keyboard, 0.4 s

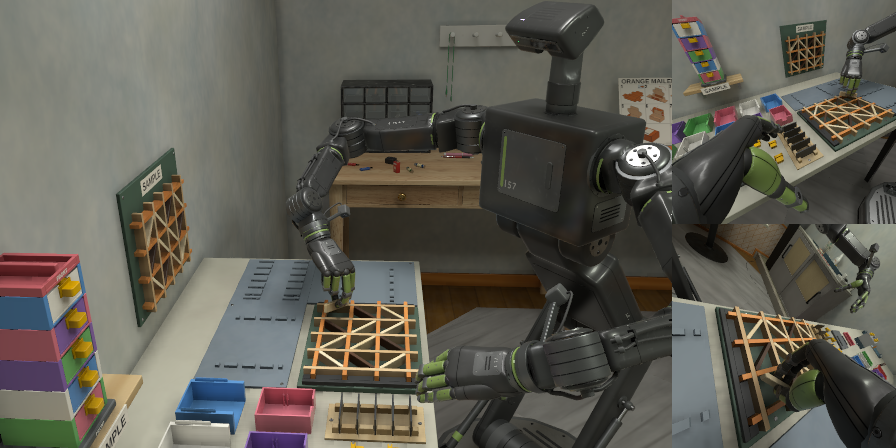R -7 677 1193, -3 100 -10, 64 -6 -77, 3, tips 15 37 124, 24 55 126, 6 55 125, -9 36 62, -21 40 53. L 181 586 766, -3 85 53, 97 16 -20, 96, tips 15 12 123, 21 -106 124, 4 -106 125, -13 -107 122, -28 -104 102. Base. Camera 731, -1 38 92, 100 2 0

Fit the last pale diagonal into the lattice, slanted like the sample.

R> f5 s2 i1 x3
